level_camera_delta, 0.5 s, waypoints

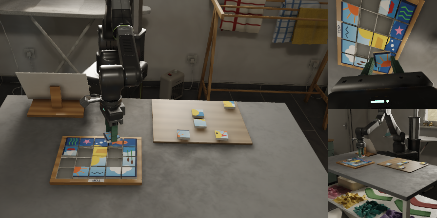R -132 782 1016, 0 100 0, -42 0 91, 47. Base. Camera 862, 4 55 84, 100 -6 0

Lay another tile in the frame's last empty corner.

R394509395499533500496 B500501500
